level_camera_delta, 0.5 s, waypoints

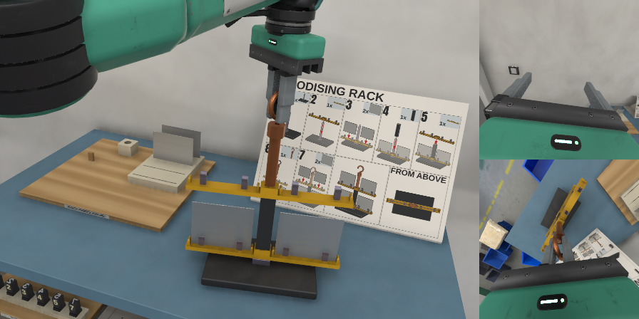R 73 220 592, 0 100 -1, -55 1 83, 13. L -1192 -215 821, 41 7 91, 91 1 -42, 110. Base. Camera 529, 3 46 89, 100 -7 0

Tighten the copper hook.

R499500501500624499499 L499500501500500500500 B500500500
